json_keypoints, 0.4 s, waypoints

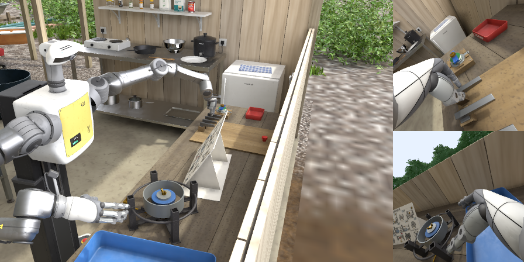R 437 -354 251, 20 84 -50, 97 -24 0, 104, tips 9 -10 133, 25 113 135, 7 113 135, -11 113 131. L 556 845 73, 0 0 -100, -12 -99 0, 5, tips 16 -35 134, 17 -67 135, 7 -47 80, -11 -43 71. Base. Camera 875 -1102 933, -19 87 -45, 97 23 3
{"right": {"points": [412.2, -455.0, 311.4, 376.7, -339.4, 251.5, 496.8, -368.8, 251.1], "thumb": [8.7, -10.4, 132.8], "index": [24.8, 112.6, 134.8], "middle": [6.6, 113.0, 135.2], "ring": [-11.4, 113.4, 131.3]}, "left": {"points": [555.3, 845.7, 193.3, 554.2, 832.7, 73.4, 557.2, 857.6, 73.3], "thumb": [16.1, -35.5, 134.0], "index": [17.0, -66.7, 134.8], "middle": [6.8, -46.7, 79.8], "ring": [-10.8, -43.5, 71.5]}, "base": [0.0, 0.0, 0.000]}

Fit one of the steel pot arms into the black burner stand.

{"right": {"points": [412.4, -455.8, 311.4, 376.2, -340.5, 251.3, 496.4, -369.1, 251.2], "thumb": [8.3, -10.2, 132.4], "index": [24.9, 112.2, 134.9], "middle": [6.6, 112.8, 134.9], "ring": [-11.4, 113.1, 131.4]}, "left": {"points": [555.3, 845.4, 188.5, 554.5, 835.0, 68.6, 556.9, 854.9, 68.5], "thumb": [15.8, -33.0, 134.8], "index": [16.3, -67.7, 135.7], "middle": [6.9, -46.8, 79.4], "ring": [-11.6, -43.5, 71.0]}, "base": [-0.1, -0.6, 0.000]}
